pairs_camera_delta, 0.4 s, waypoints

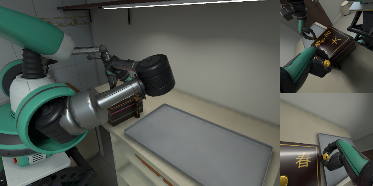R -18 25 847, 2 89 46, 98 -10 15, 18, tips 15 30 124, 24 63 125, 5 64 125, -10 42 56, -22 42 51. L -177 -52 1013, 3 89 46, -52 -38 76, 18, tips 16 -31 124, 24 -64 125, 6 -64 125, -10 -43 56, -22 -42 51. Base. Camera 529, -3 -89 -46

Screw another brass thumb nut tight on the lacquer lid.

R: position x=-1 y=+0 z=+0 rotation rx=-0.1 ry=+14.2 rz=+6.6 grip=-12 thumb thumb_x=+0 thumb_y=-1 thumb_z=+0 index index_x=+0 index_y=+1 index_z=+0 middle middle_x=+0 middle_y=+1 middle_z=+0 ring ring_x=+0 ring_y=-1 ring_z=+0 little little_x=+0 little_y=+0 little_z=+0 | L: position x=+1 y=-1 z=-1 rotation rx=+0.2 ry=+14.0 rz=+6.9 grip=-12 thumb thumb_x=+0 thumb_y=+1 thumb_z=+0 index index_x=+0 index_y=-1 index_z=+0 middle middle_x=+0 middle_y=-1 middle_z=+0 ring ring_x=+0 ring_y=+0 ring_z=+0 little little_x=+0 little_y=+0 little_z=+0 | base forward=+0 left=+0 turn_left=+0.0
